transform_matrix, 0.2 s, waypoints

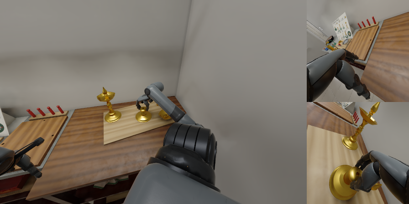R 409 -582 99, 0 0 -100, 100 5 0, 45, tips 17 13 124, 26 75 125, 6 75 125, -14 43 56. L 606 -18 159, 0 0 -100, -100 0 0, 96, tips 17 13 122, 29 -106 123, 6 -107 125, -18 -107 121. Base. Head -65 38. Camera 87 -79 619, 33 -72 -61, -91 -42 0
right matrix: -0.046 0.999 -0.001 0.409 0.999 0.046 -0.002 -0.582 -0.002 -0.001 -1.000 0.099; gripper: 0.045; thumb: 0.017 0.013 0.124; index: 0.026 0.075 0.125; middle: 0.006 0.075 0.125; ring: -0.014 0.043 0.056
left matrix: 0.000 -1.000 -0.001 0.606 -1.000 0.000 0.001 -0.018 -0.001 0.001 -1.000 0.159; gripper: 0.096; thumb: 0.017 0.013 0.122; index: 0.029 -0.106 0.123; middle: 0.006 -0.107 0.125; ring: -0.018 -0.107 0.121
base: 0.000 0.000 0.000
head: -1.135 0.658

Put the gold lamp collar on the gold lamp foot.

right matrix: -0.057 0.998 0.002 0.410 0.998 0.057 -0.005 -0.582 -0.005 0.001 -1.000 0.099; gripper: 0.031; thumb: 0.020 0.041 0.118; index: 0.025 0.062 0.122; middle: 0.006 0.061 0.121; ring: -0.013 0.043 0.056
left matrix: 0.000 -1.000 0.000 0.605 -1.000 0.000 0.001 -0.018 -0.001 0.000 -1.000 0.160
base: 0.000 0.000 0.001
head: -1.127 0.662
